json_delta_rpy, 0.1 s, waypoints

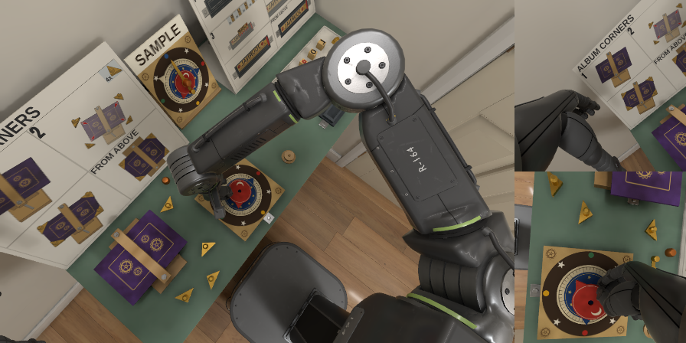R 428 -146 67, -47 -60 -65, 40 51 -76, 0, tips 18 56 94, 20 63 105, 5 63 106, -8 34 56, -18 33 50. L 524 223 255, 0 0 -100, -100 0 0, 81, tips 13 10 103, 18 -89 104, 3 -90 105, -11 -90 102, -24 -88 86. Base. Camera 347 -50 685, 11 -26 -96, -78 -62 8

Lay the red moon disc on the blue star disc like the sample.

{"right": {"position": {"x": -3.3, "y": 2.3, "z": -2.7}, "rotation": {"roll": 0.0, "pitch": 0.1, "yaw": 6.1}, "grip": 0.01, "thumb": {"thumb_x": 1.3, "thumb_y": 4.8, "thumb_z": -3.8}, "index": {"index_x": -0.4, "index_y": -4.1, "index_z": -0.6}, "middle": {"middle_x": 0.0, "middle_y": -3.5, "middle_z": -1.0}, "ring": {"ring_x": -0.1, "ring_y": -0.5, "ring_z": -0.2}, "little": {"little_x": -0.3, "little_y": 0.0, "little_z": -0.3}}, "left": {"position": {"x": 0.1, "y": -0.8, "z": 0.3}, "rotation": {"roll": 0.0, "pitch": -0.1, "yaw": 0.0}}, "base": {"forward": -0.1, "left": 0.1, "turn_left": 0.0}}
